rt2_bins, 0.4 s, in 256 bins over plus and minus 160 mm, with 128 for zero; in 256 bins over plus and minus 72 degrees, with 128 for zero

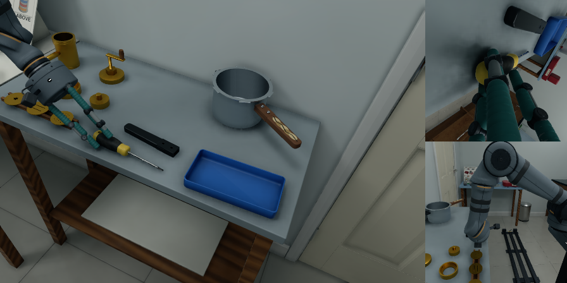R 503 -146 26, -2 -76 -65, 85 -35 39, 37. Base. Camera 71 -583 592, 68 23 -69, 41 -91 10

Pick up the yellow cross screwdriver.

0 128 128 134 132 128 128 255 128 128 128
